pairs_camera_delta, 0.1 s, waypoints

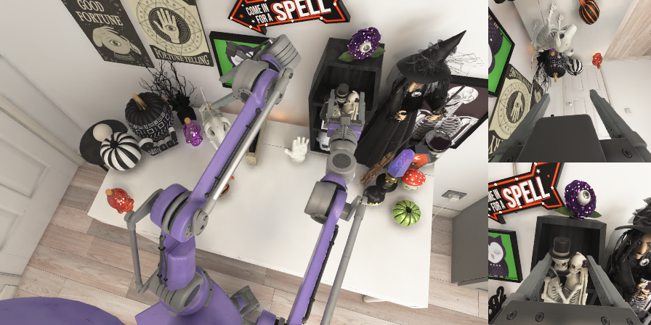R 287 -187 895, 23 -84 49, 97 15 -20, 66. L -68 -199 901, -64 18 75, -21 90 -39, 80. Camera 1213, -11 -43 -90

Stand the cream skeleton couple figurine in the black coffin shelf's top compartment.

R: position x=+5 y=-25 z=+10 rotation rx=+0.6 ry=+0.6 rz=+1.1 grip=-9 | L: position x=-1 y=+0 z=+0 rotation rx=+0.0 ry=+0.0 rz=-0.3
